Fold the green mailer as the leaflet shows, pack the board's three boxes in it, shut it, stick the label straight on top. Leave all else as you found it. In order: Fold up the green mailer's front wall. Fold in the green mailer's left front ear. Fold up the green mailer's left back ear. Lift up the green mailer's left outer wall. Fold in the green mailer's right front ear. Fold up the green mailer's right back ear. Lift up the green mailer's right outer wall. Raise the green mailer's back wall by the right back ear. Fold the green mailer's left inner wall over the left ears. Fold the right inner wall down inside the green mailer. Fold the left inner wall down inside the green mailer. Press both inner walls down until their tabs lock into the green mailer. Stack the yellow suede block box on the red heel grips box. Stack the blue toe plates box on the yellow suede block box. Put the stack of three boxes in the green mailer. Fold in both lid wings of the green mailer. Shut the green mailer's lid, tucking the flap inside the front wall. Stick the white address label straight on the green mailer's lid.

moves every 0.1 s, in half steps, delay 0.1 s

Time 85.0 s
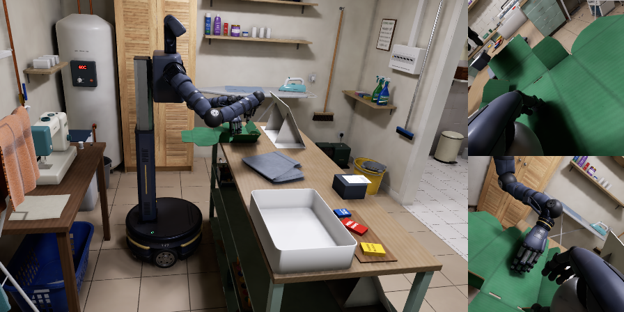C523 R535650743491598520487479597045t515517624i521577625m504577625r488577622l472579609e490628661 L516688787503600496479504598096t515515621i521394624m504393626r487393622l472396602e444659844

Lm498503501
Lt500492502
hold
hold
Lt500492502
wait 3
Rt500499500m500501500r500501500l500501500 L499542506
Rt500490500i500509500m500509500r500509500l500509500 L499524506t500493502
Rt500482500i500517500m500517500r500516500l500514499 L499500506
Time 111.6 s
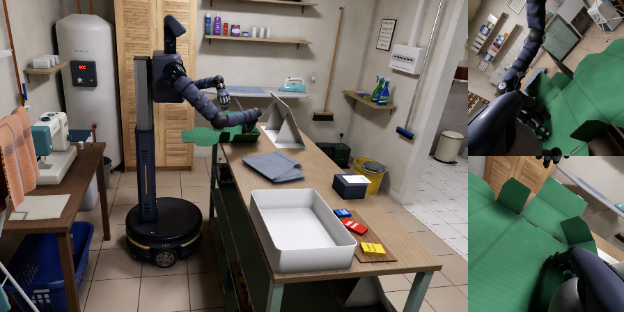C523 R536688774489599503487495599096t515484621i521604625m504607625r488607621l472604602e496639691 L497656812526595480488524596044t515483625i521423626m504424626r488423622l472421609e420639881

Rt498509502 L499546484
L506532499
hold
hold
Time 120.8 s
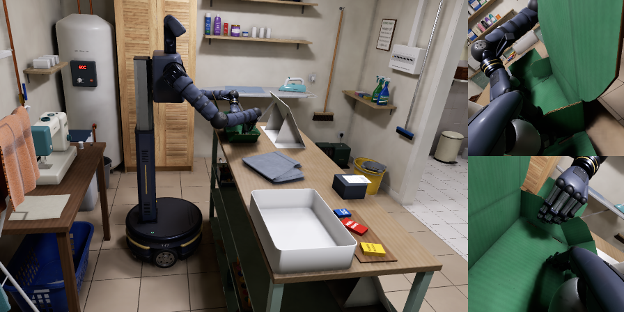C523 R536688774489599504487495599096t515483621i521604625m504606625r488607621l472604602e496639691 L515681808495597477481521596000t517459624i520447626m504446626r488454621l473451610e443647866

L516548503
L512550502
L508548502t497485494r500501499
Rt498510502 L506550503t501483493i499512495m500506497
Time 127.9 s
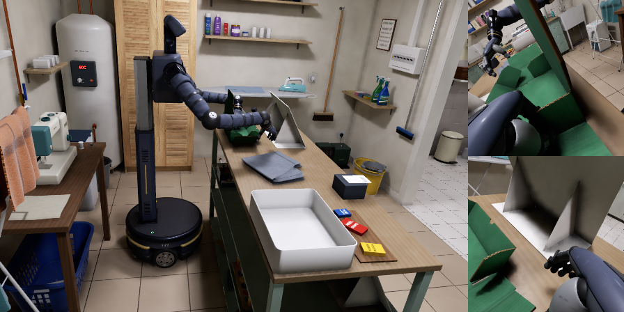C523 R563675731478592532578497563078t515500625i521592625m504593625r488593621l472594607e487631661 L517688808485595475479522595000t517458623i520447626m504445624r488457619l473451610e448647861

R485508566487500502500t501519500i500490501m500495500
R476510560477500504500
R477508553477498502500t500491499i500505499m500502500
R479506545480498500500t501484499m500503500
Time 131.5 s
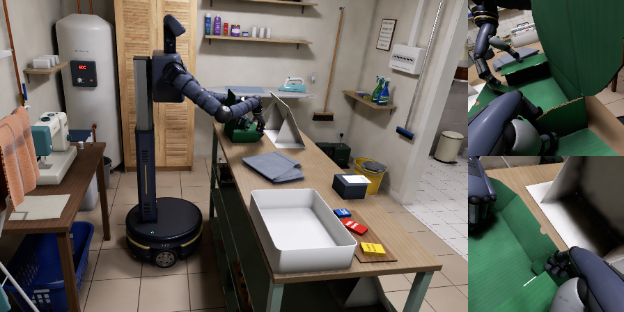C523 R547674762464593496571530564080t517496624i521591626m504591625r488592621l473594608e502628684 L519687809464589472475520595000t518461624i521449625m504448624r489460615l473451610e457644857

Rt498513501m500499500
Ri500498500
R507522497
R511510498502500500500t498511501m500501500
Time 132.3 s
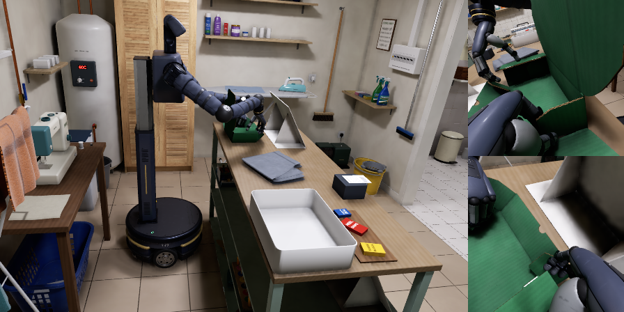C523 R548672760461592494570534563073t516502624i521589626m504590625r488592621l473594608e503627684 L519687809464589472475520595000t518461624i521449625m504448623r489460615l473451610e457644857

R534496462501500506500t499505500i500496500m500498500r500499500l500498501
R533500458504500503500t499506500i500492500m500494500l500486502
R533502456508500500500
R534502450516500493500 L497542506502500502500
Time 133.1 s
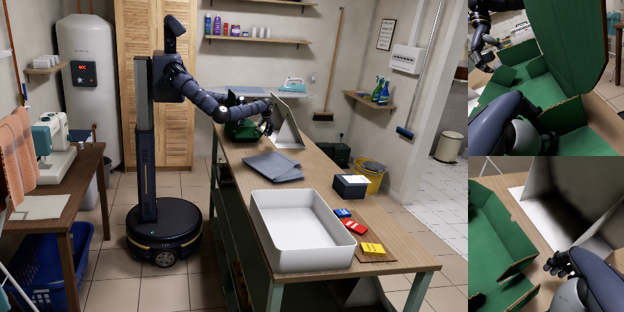C523 R560670741465593509571520568072t515503625i521589626m504590625r488592621l472590609e498626672 L518687809473593474477520595000t518460624i521448626m504447623r489459616l473451610e453645859

hold
R507506504 L507504504500500502500
hold
Lr500497502
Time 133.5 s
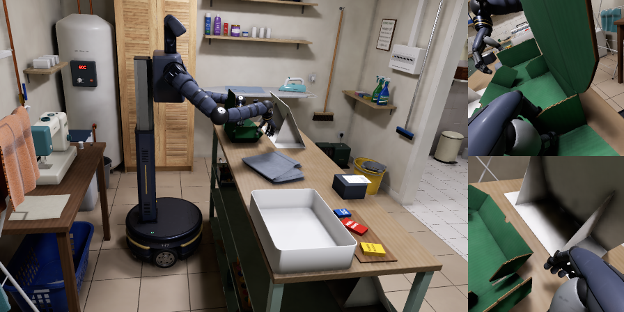C523 R561670740467594513572516568075t515502625i521591626m504592625r488592621l472594608e497627670 L518687809474593474477520595000t518460624i521448626m504446625r488456618l473451610e453646860

Lr500498502
hold
hold
R506502489507500497500 L489532502502500498500
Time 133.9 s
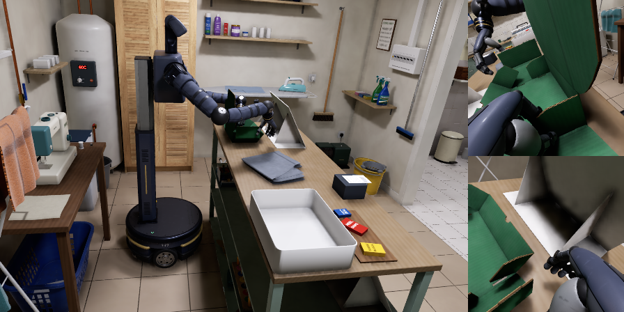C523 R561670740467594512572516567075t515502625i521591626m504592625r488592621l472594607e497627670 L519687809474593473477521595000t518460624i521448626m504447625r488454620l473451610e453645859

R509500477514502492500 L482550500505498495500
R519500467523504488500 L481552504509498494500
R526504470527504487500 L481550504507500495500
R524506482518504491500 L483550505504500501500
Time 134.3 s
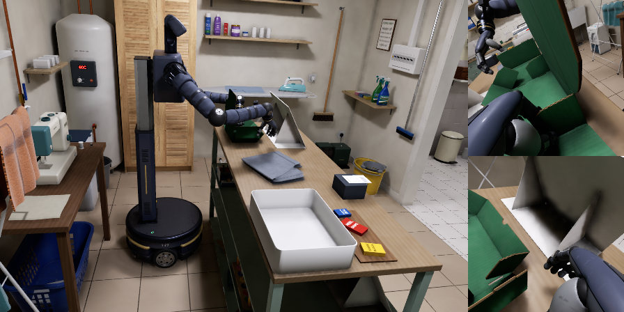C523 R563670736472593522573506568075t515502625i521591626m504592625r488592621l472594607e493628667 L519687809482595475478521595000t517459623i521448626m504446624r489455619l473451610e450646860

hold
hold
R504502503
hold
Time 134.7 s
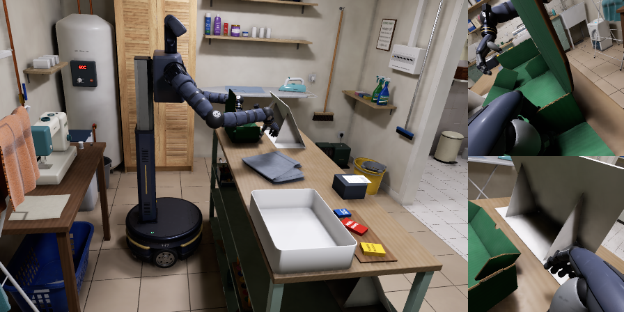C523 R566670733476592530575497567075t515502625i521591626m504592625r488592621l472594607e491630665 L519688809485596475478521595000t517459623i521447626m504445624r488454619l473451610e448647861

hold
R504502503
R502500502
R502500502
hold
R504502503
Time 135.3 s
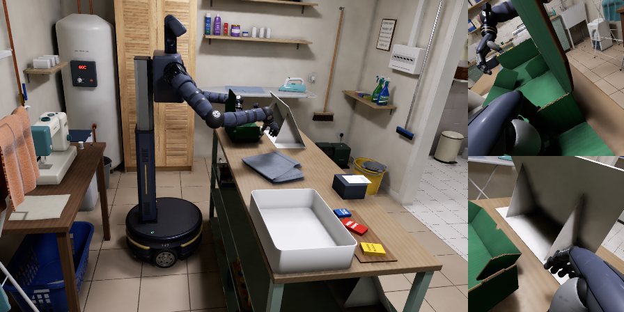C523 R565669733476592530574497567075t515502625i521591626m504592625r488592621l472594607e491630665 L519688809485596475478521595000t517459623i521447626m504445624r488454619l473451610e448647861

hold
R505506505500498502500t500495500i500506500m500506500r500506500l500504498
R510518512497488504500t500487499i500511500m500514500r500510500l499510495
R512528521495476505500t500488498i500510499m500513500r500513500l499510495
R510532533496470509500i500507499l500506497
R506532542497470514500i500503499
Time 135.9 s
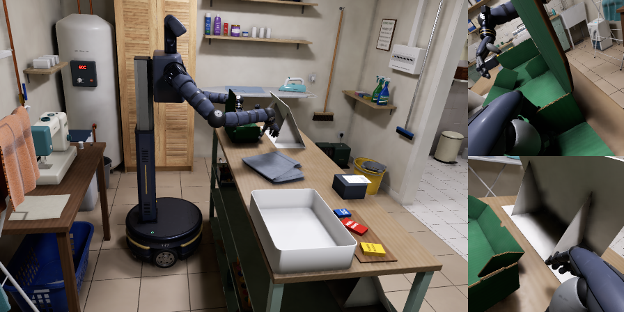C523 R566672735472592526568500573096t515490624i521603625m504604625r488603622l472603603e494630670 L519688809485596475478521595000t517459623i521447626m504445624r488454619l473451610e448647861

R501530545499472514500
R497528548502474513500
R495522548502480511500
R493514546500486508500
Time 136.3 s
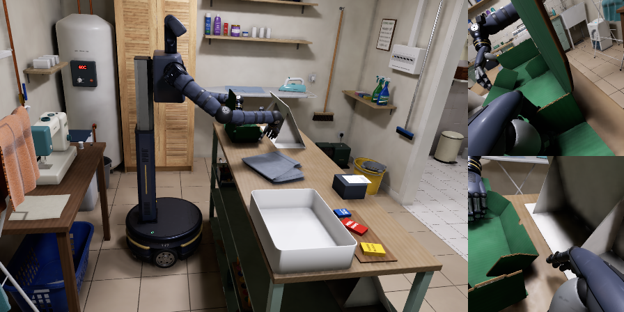C523 R565678744458589519551506586096t515488623i521606624m504606625r488607622l472604602e502628685 L519688809485596475478521595000t517459623i521447626m504445624r488454619l473451610e448647861

R492508529499492506500
R489502512
R484494501
R476488495500502498500
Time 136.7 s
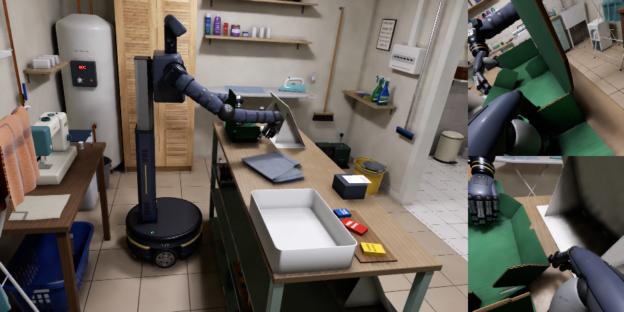C523 R562679750453587515544508589096t515488623i521606624m504606625r488607622l472604602e504628691 L519688809485596475478522595000t517458623i521447626m504445624r488454619l473451610e448647861

R469490494501502494500
R465492493502502492500
R463496493502502492500e468512445
R467500493501502494500
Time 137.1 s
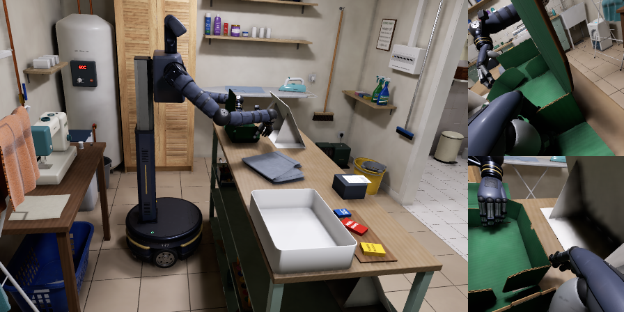C523 R555676749457589517546505589096t515488623i521607624m504606625r488607622l472604602e498632681 L519688809485596475478521595000t517458623i521447626m504445624r488454619l473451610e448647861

R480502498i501498501
hold
hold
Ri502497501
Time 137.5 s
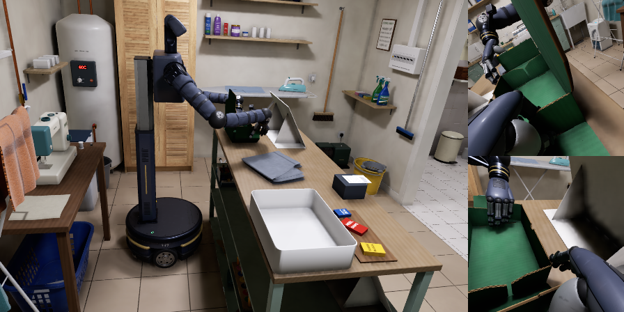C523 R550676748461590518547503588096t515488623i520608623m504606625r488607622l472604602e494633674 L519688809485596475478521595000t517458623i521447626m504445624r488454619l473451610e448647861

R502504502500498500500i502497501
Ri502496501
hold
R504504503
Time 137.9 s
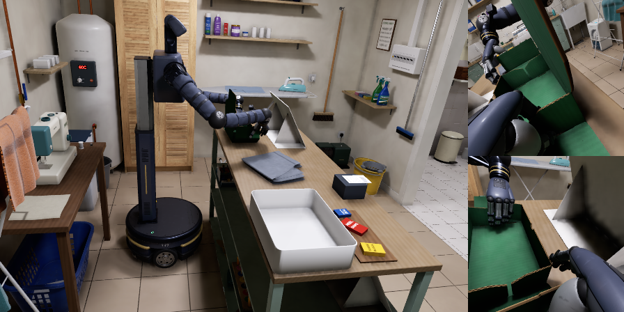C523 R550676748461590518547503588096t515488623i521607623m504606625r488607622l472604602e494633674 L519688809485596475478521595000t517458623i521447626m504445624r488454619l473451610e448647861

Ri502496502
hold
hold
hold
hold
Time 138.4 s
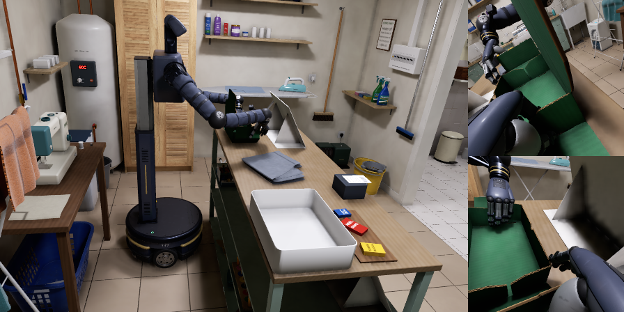C523 R550676748461590518547503588096t515488623i521606624m504606625r488607622l472604602e494633674 L519688809485596475478521595000t517458623i521447626m504445624r488454619l473451610e448647861

hold
hold
Ri501496501
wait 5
Ri501496501
Ri501494501
Ri501493502
Ri501492502
Ri501491503
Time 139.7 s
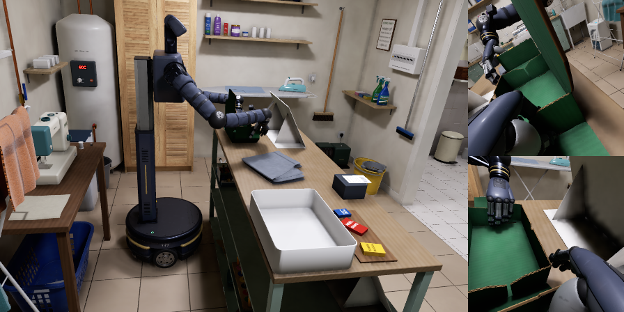C523 R550676748461590518547503588096t515488623i521605624m504606625r488607622l472604602e494633674 L519688809485596475478522595000t517458623i521447626m504445624r488454619l473451610e448647861

Ri501489503
Ri501488503
Ri501488503
hold
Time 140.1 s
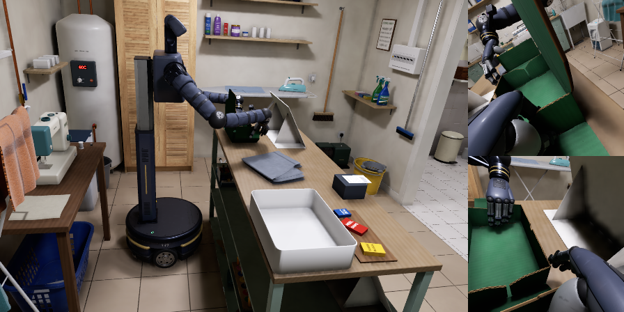C523 R550676748461590518547503588096t515488623i521602625m504606625r488607622l472604602e494633674 L519688809485596475478522595000t517458623i521447626m504445624r488454619l473451610e448647861

hold
hold
R504506499500496502500t500511502i500497501m500491500r500492500l500494503 L494550509500496520500
R504504499502494500500i499500500m500488500r500488500l500491505 L500548512498492532500
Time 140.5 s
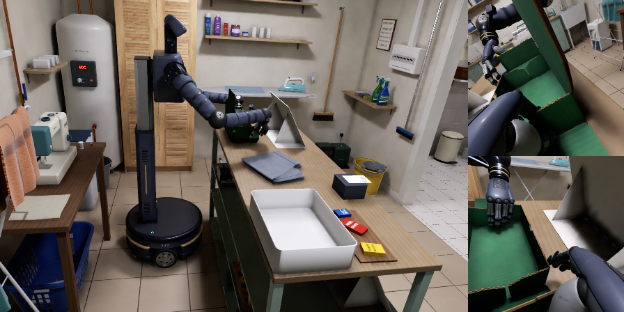C523 R550676748461590518547502588096t515489623i521601626m504606625r488606622l472604602e494633674 L519688809484595474478522595000t517459623i521447626m504445624r488454619l473451610e448647861

R506504503500496500500t500509501m500488500r500488500 L502548513497494538500
R507504507494502501500t500501500i501498500m500495500r500495500l500495502 L502550513499496538500r499496502
R507500516487510502500t500507501i501494502m500499500r500498500l500498501 L500550512500498531500
R502498519484516501500t501522501i501486503m500497500 L495550513502498521500r499494504
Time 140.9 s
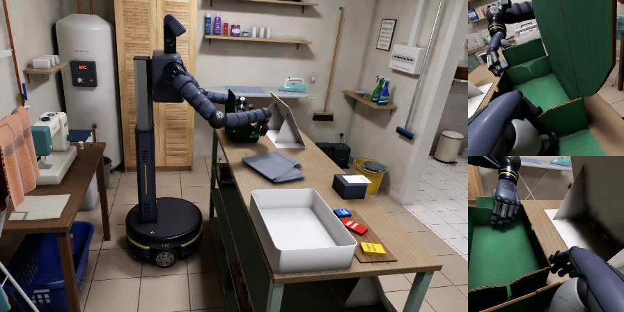C523 R550676748461591516547504588087t514497624i520604625m504593625r488594622l472594607e495633675 L520687809467589470472521594000t518461624i521448626m504447624r489454616l473451610e455645857

R500496518482520500500t502537499i500480504m500493500 L495550513r499493505
R500500520480524500500t503537497i500479503m500492500
R500500520478524500500t502520496i501483501m500489499r500498500l500499501 L495550513
R500500518478524500500t500506497i501480497m500487498r500490500l500491502
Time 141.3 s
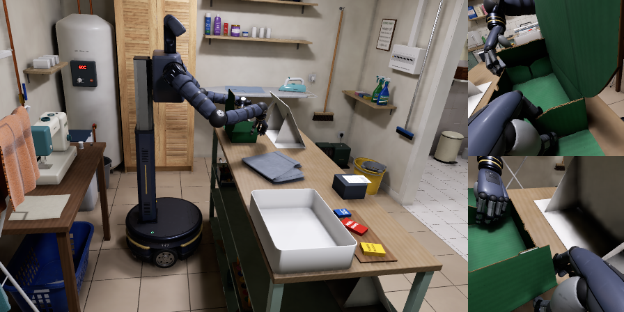C523 R549674751464593510561515578043t516531623i519592628m504586625r488593622l472595607e495631674 L520687809466589471473521594000t518461624i521448626m504446624r489453616l473451610e457644857

R501502516481522502500t499495500i501485497m500491499r500484500l500485502
R503500517484516507500t499491501i501490498m500497500
R506498520484508517500t500491501i501494499m500502501r500493500l500494500
R509494524482502527500t501492501i501496500m500504501
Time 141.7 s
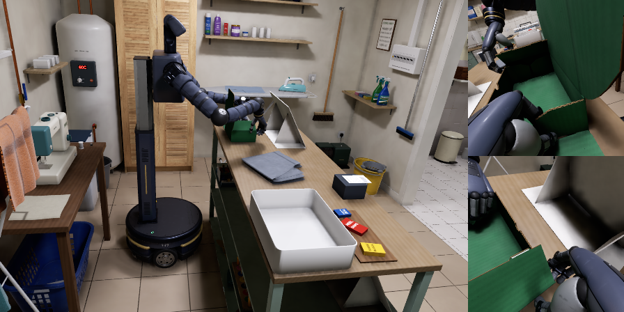C523 R548673753463593503571526565039t514526623i520585625m504576624r488578622l472580609e497630675 L520687809466589471473520594000t518461624i521448626m504446624r489453616l473451610e457644857

R510488533483498533500t501494501i501497500
R508484542485496534500t501496501i501498500m501505501
R501488559490496531500t501497501m502505502
R494496574496496522500i501500500m502504502
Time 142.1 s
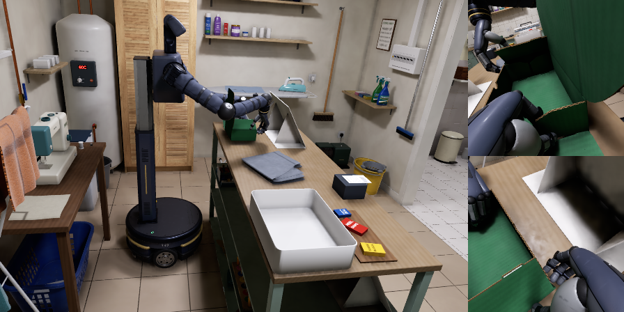C523 R549669756444582492564549560046t514517624i520583625m501574623r488577622l472579609e505625688 L520687809466589470472520594000t518461624i521449625m505447623r489454616l473451609e457644857

R484508584503494507500 L496550511
R473518588508494491500t502501500
R464522581514492480500 L498550502498498510500
R463524564517492477500t502501500m505508503e480530476 Lt497478493i500505498m500500502
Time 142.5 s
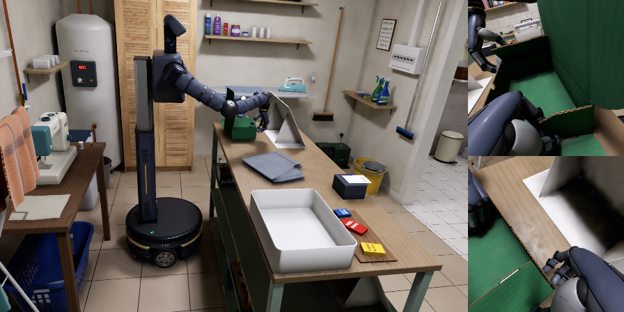C523 R549669764447584490566549557048t513515624i521584625m499571622r486576622l472579609e508623696 L519687812464589472471518594000t521466625i520452624m505452621r489459614l476454608e457644858

R467520544515490485500 Lt496480493i500504498m500498502
R473512531514490491500t502500500 Lt495485495i500501499m500497503
R478508518513490496500 Lt494486496m500496503
R482506507511490498500t502500500 L498548489
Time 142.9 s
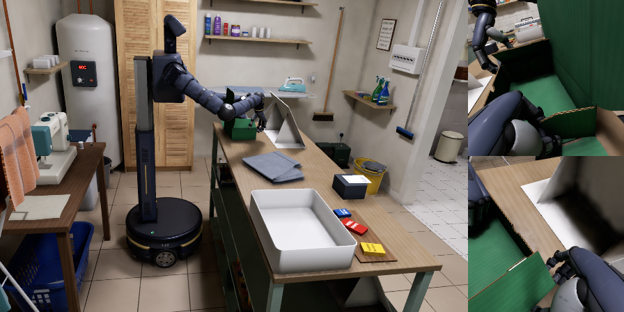C523 R548671764462592493573535559051t513515624i521587625m498575623r486578622l472579609e505626689 L519687812464589472470517594000t522468625i521452624m505453621r489459614l476453608e456644858

R486508507
hold
R493508517
R493508517 L498548489
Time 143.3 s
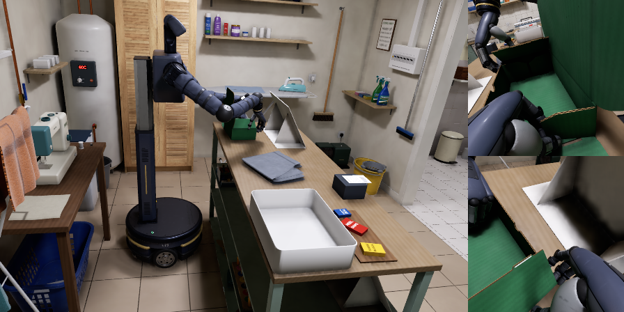C523 R547671762464593495573532561054t513515624i521590625m499579624r487577622l472579609e503627685 L519687812463589473471517594000t522468626i521452624m505453621r489459614l476453608e457643858

Ri500494501m504501501
R495508513505492505500t501496500i500497500m503504501r501504500l500504500
R498508510505490505500t501490500i500500501m503510501r501509501l500508500 L496550491
R500508510503492507500t502486500i500502500m503514501r501509501l500514498
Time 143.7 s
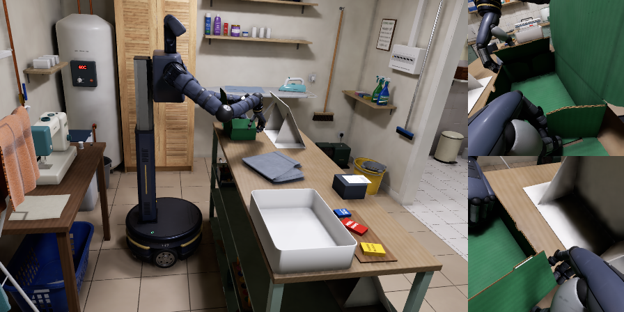C523 R547671762464593495572532562058t513513624i521592625m499580624r487579622l472582609e503627684 L520687812463589472470517594002t522469626i521452624m505453621r489458614l476453609e457643857

R501506515502494509500t502488500i500501501m503514501r501509500l500510498 L495548493t494483495l496494500
R506506513t502492500m503511500r500508499 Lt494482495i500501500
R507508504501498506500t502495500m502503500r500508499l500503499 Lt494481494i500502500m499497502
R508508502500498508500i501497500 Lt494480494
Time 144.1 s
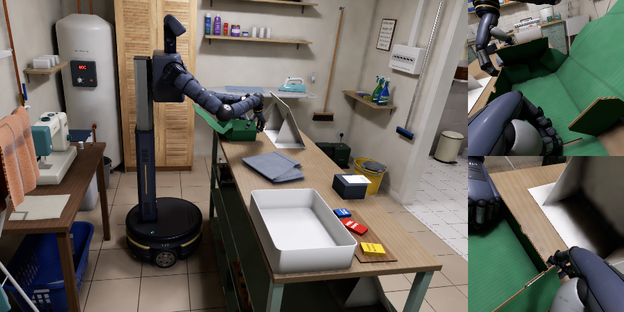C523 R546671763461592495569533564082t514498624i520596625m503595625r488591622l472594608e503627685 L520687812463589472471517594001t522468626i521454623m505452622r489458614l473448608e457643857

Rt501501500i501499500m501500500r500500499l500499500 Lt495479493i500502499m500498502
R507508504499498504500t501510501i500497501m500499500r500497500l500497501 Lt495478493i499502499
Rt501517501i500493501m500497500 Lt495476493i499502499m500499502
Rt500512501i500494501 Lt495475492i500502499
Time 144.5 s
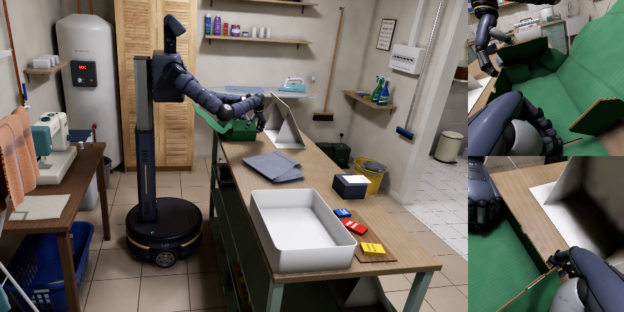C523 R546671763458591494568535564081t515500624i520596625m504595625r488592621l472593608e504627686 L520687812463589472471517594000t522468626i520455623m505452622r489457614l473447608e457643857

Rt500505501i501494501r500498500l500498501 Lt495474491i500503498m500499501
Rt499501500i501495501 Lt495473490i500504498m500500501
Rt499503500i501494501m500499500r500497500l500498501 L494546497r498488508
R506510503500500502500t500502500i501495500
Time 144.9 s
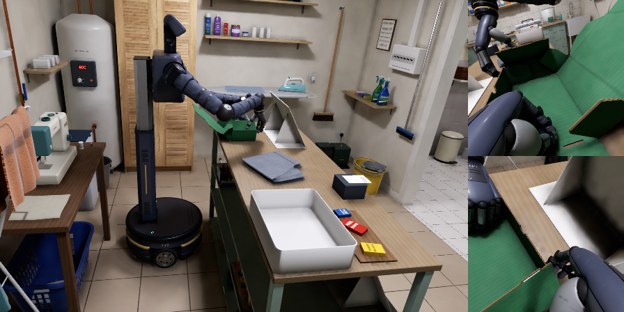C523 R546671763458591494568535564075t514504625i520595626m504592625r488590622l472591609e504627687 L520688811465589471470519594000t520460624i521450625m505455620r490460612l474449608e457644857

Rt500501500i501496500 L494546499498500508500
Rt501500500i501497500m500501500 L492546498500502498500
R508508500t501500500 L488546498505502487500
R514506492505500495500t501500500 L486546497506502479500
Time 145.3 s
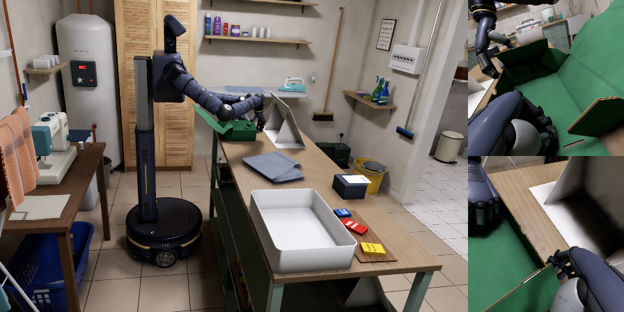C523 R546671763458590494568536564075t514503625i521594625m504592625r488588622l472590609e504627687 L520688810470591472471520594000t520458623i522448625m505456619r490460613l473447609e455645858

R523502486511502488500t501500500i500499500 L486546497507502477500
R536498481515504485500 L488546498505500485500r499491506
R549496477517502485500 L493546496501500494500
R555494470521502488500 L493546495500502500500
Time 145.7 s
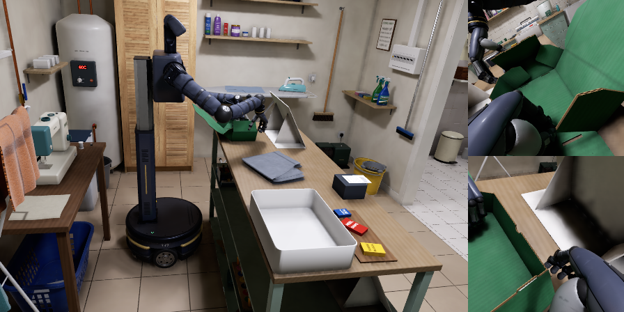C523 R551671760466594503572524566077t515501624i521593625m504593625r488588622l472590609e502628682 L519688811487596476475520595000t520455622i522446626m505454621r489454618l472447609e447647862

R556492462523502488500t500498500i500501500m500501500r500507500l500505498 L495546495
R547488448521502488500 L495546495
R536480444516504489500r500505500
R521474457507502493500
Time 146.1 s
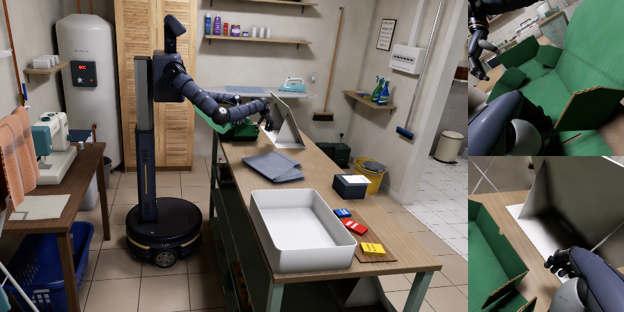C523 R561667751476595517574507567079t514500624i521594625m504593625r488594622l473593608e498628675 L519688811488596475475521595000t520455622i522446626m505454621r489454618l472447609e446647862

R507464475501500494500
R494446480500496492500
R482434478500486490500
R471448490502468488500
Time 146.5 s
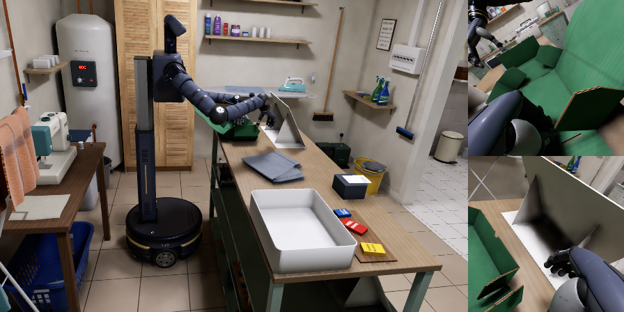C523 R560656745482596519573500569079t514499624i521594625m504593625r488594622l473594608e495626667 L519688811488596475476521595000t520455622i522446626m505454621r489453618l472447609e446647862

R462474507507452487500
R458490516509444487500
R458492518509442487500
R458494518509442487500
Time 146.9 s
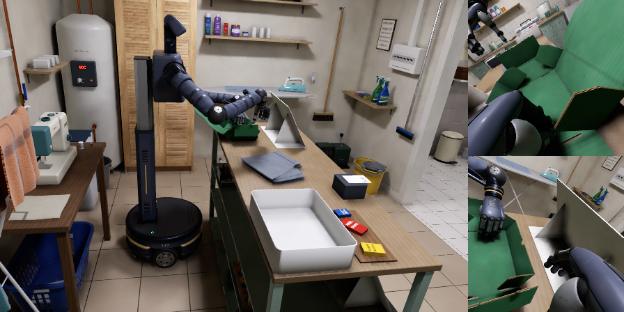C523 R551649746486597517544490589079t514499624i521594625m504593625r488594622l473594608e494624663 L519688811488596475475521595000t520455622i522446626m505454621r489453618l472447609e446647862

R460494519509442487500e505502507
R462494519509444487500e506502509
R464494517509448487500e508502512
R473496513506458491500
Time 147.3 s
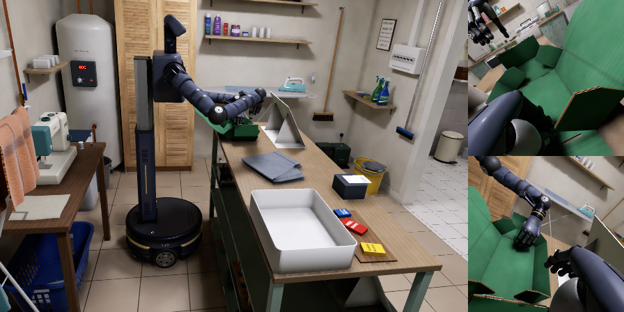C523 R540647750489598518502482598079t514499624i521594625m504593625r488594622l473594608e494625665 L519688811488596475475521595000t520455622i522446626m505454621r489453618l472447609e446647862

R484498507503472494500
R497502504502486498500
hold
R508504502
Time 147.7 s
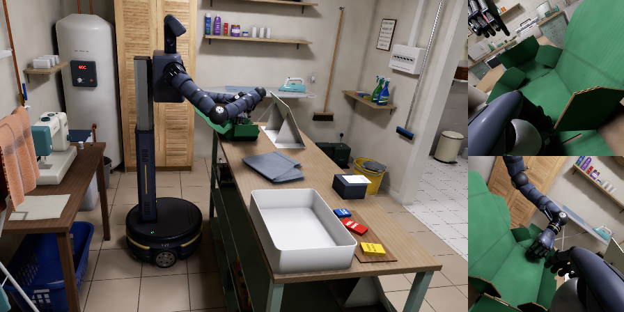C523 R536646751490598519483479596079t514499624i521594625m504593625r488594622l473594608e495625667 L519688811488596475475521595000t520455622i522446626m505454621r489453618l472447609e446647862

hold
Rt501496500i500504500m500505500r500504500l499505498 L495542495t497487495
Rt501488499i500510500m500513500r500508500l500507496 L495524495t496496498i499505498m499491504r499493503l499494502
Ri500509500r500508500l500508496 L495496495t495514502i500489501m499481505r499482504l498485502
Ri500506499r500507500l500507496 L497452495t495527503i501479500m499470505r498471504l500477500
Rr500505500l499506497 L498406498t497525502i500479500m500477502r500478501l501485499
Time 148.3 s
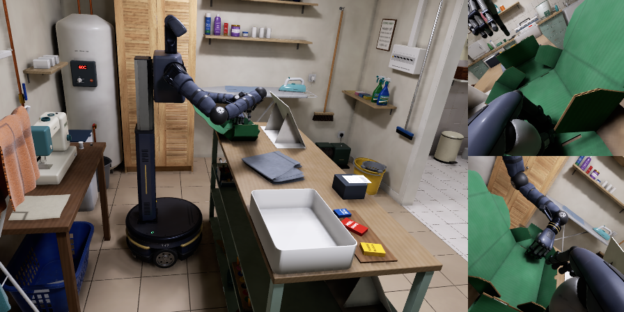C523 R537646752489598519483479596096t515489623i521604625m504604626r488602622l473599605e496625667 L518688810487596476475520595000t518458623i522445626m504446623r488446620l471440610e446647862

L498384502502496500500i499487499r500488499l501491499e512464531
R495502503 L498388508504488503500r500495499l501495499
R499508518496500499500 L502420523507466503500
R501512539494498501500 L504454533513446507500
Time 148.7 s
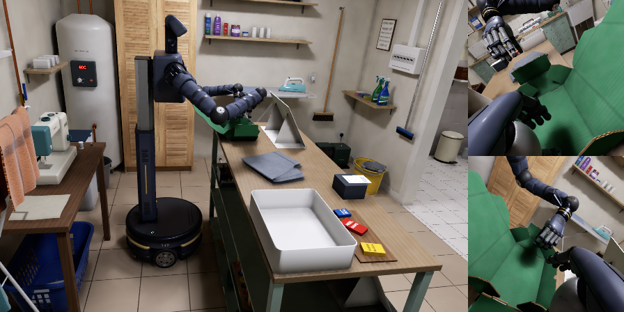C523 R537646752490598519484479596096t515488623i521605625m504606626r488607622l472604602e495625667 L518665811487596477471518594043t515482625i521424626m504424626r487424621l472423609e448641868

R501518569487498504500 L503480539517436507500l500499500
R498526593483498505500 L504492540517434507500
R498536604481498502500 L504498540517434507500
R499550598483498503500 L505498538517434507500
